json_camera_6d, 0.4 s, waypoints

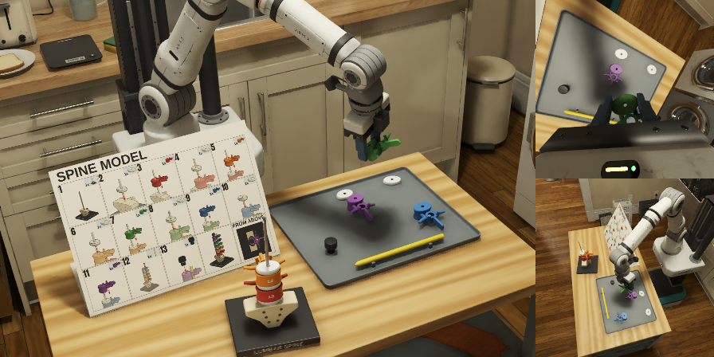R 219 -67 1671, 14 67 73, 58 -66 49, 43. Base. Camera 1893, -6 -84 -54
{"arm": {"position": [0.219, -0.067, 1.671], "rotation": [-0.805, -0.349, 0.480, 0.576, -0.656, 0.488], "gripper": 0.043}, "base": [0.000, 0.000, 0.000]}

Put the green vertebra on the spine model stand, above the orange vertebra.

{"arm": {"position": [0.175, -0.067, 1.615], "rotation": [-0.961, 0.004, 0.278, 0.217, -0.617, 0.757], "gripper": 0.033}, "base": [0.000, 0.000, 0.000]}
